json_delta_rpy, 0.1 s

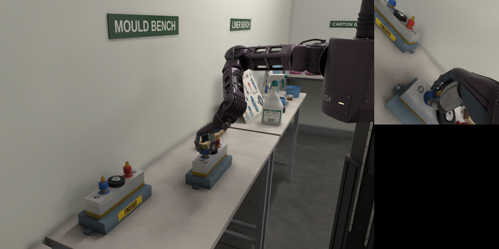R 438 -234 119, -2 -3 -100, 83 -55 0, 16, tips 12 26 104, 20 53 105, 3 56 105, -8 37 47, -18 35 43. Base. Camera 703 755 559, -19 -93 -32, -98 19 0

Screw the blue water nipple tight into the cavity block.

{"arm": {"rotation": {"roll": 0.0, "pitch": 0.0, "yaw": -4.0}, "grip": 0.01}}
